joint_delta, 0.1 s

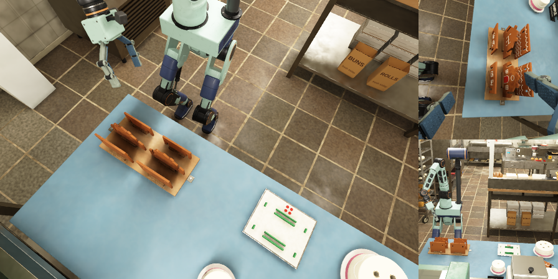R joints 15 6 -9 130 44 49 16, 412 -8 227, 26 45 -85, 89 23 39, 138. Torso joints 305. Base. Camera 715 424 819, -36 -14 -92, -47 88 5

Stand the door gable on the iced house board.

R608541554482551533573500 T499
